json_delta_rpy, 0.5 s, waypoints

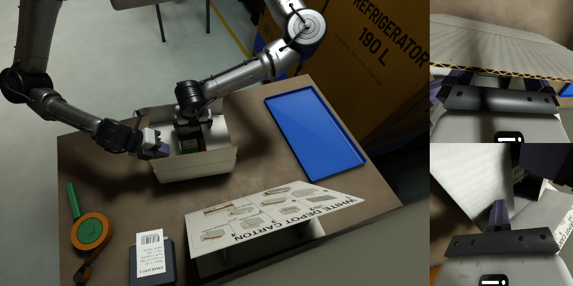R 436 -124 128, 10 67 -74, 10 73 67, 0. L 382 -11 143, -17 3 -98, 15 99 1, 94. Base. Camera 820 -102 808, -46 18 -87, 33 94 2

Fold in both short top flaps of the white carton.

{"right": {"position": {"x": -0.7, "y": -2.2, "z": -2.8}, "rotation": {"roll": -0.4, "pitch": 0.0, "yaw": 0.0}}, "left": {"position": {"x": -3.2, "y": -10.9, "z": -18.5}, "rotation": {"roll": -0.5, "pitch": 0.2, "yaw": -0.1}}, "base": {"forward": 0.0, "left": -0.1, "turn_left": 0.0}}
